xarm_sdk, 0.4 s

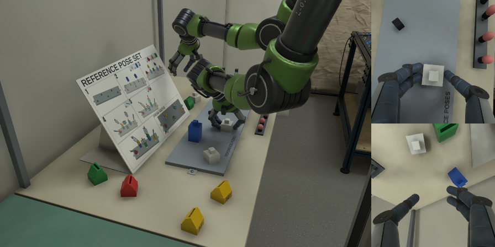R 671 -383 128, 39 -5 -92, 33 94 9, 54, tips 0 -36 145, 12 35 147, -12 35 147. L 382 -179 32, 7 -40 -91, -99 -12 -2, 39, tips 0 29 145, 12 -28 146, -12 -27 145. Base. Camera 81 751 550, 39 -79 -47, -90 -44 0
right.set_servo_cartesian([670.7, -383.4, 128.2, 174.5, 22.4, 158.7])
right.set_gripper_position(361)
right.move_thumb(0.0, -36.1, 145.3)
right.move_index(11.5, 34.6, 146.6)
right.move_middle(-11.5, 34.6, 146.6)
left.set_servo_cartesian([381.6, -178.6, 32.1, -178.9, -23.8, -83.5])
left.set_gripper_position(265)
left.move_thumb(0.0, 29.2, 145.2)
left.move_index(11.5, -28.0, 146.3)
left.move_middle(-11.5, -26.6, 145.3)
base.move(0.0, 0.0, 0.0)

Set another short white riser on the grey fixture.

right.set_servo_cartesian([696.4, -353.6, 125.5, 175.8, 23.3, 172.8])
right.set_gripper_position(363)
right.move_thumb(0.0, -36.4, 145.3)
right.move_index(11.5, 35.4, 146.8)
right.move_middle(-11.5, 35.4, 146.8)
left.set_servo_cartesian([382.1, -173.2, 67.1, -180.0, -23.9, -79.5])
left.set_gripper_position(414)
left.move_thumb(0.0, 38.2, 145.2)
left.move_index(11.5, -37.0, 146.3)
left.move_middle(-11.5, -41.5, 146.8)
